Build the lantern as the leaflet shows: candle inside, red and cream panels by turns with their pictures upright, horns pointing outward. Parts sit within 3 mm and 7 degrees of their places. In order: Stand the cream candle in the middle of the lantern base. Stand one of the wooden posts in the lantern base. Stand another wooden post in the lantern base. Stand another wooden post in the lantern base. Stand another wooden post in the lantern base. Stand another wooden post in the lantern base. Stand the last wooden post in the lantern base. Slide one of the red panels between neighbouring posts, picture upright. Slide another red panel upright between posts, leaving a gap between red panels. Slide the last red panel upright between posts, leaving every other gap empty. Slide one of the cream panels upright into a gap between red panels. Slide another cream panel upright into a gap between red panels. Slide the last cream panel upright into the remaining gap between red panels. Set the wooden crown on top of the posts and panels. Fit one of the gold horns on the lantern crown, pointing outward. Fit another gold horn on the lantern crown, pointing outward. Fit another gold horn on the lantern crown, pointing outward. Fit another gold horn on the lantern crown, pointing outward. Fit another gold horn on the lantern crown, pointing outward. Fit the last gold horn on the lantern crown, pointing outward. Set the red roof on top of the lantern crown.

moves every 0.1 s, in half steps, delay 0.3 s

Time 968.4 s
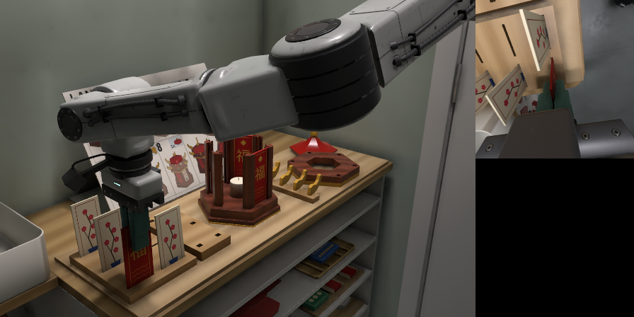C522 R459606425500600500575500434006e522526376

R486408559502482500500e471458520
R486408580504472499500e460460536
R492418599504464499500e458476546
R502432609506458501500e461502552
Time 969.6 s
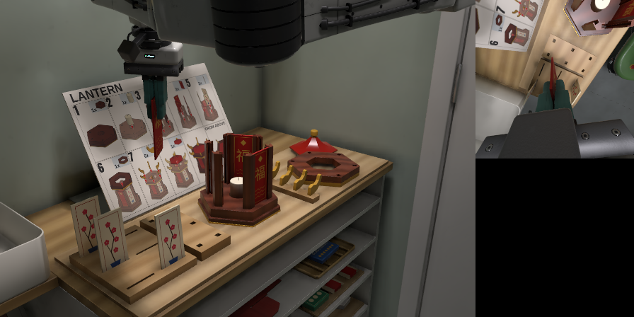C522 R466567476496600509600504500006e503515398

R557510532504478497500e496510513
R538512517504486497500
R520508507502492498500
hold
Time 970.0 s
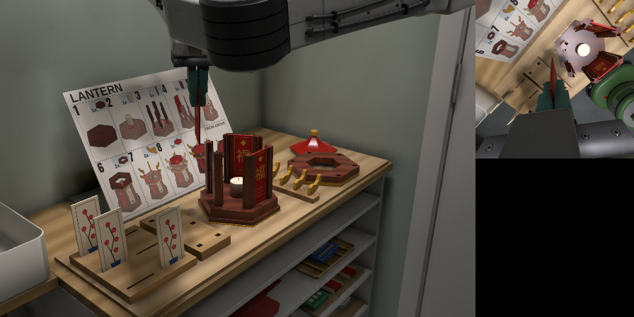C522 R482568490495599512596501528006e502519403

R500500500500500500500
hold
hold
hold
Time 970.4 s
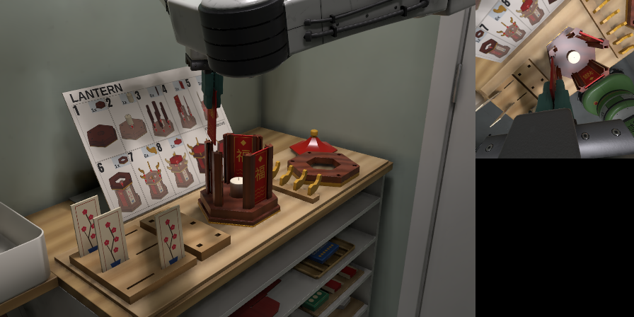C522 R486569492496599513594500533006e502520403

R500506500
R500514500
R500516500
R500514500
R502510498
R501508496
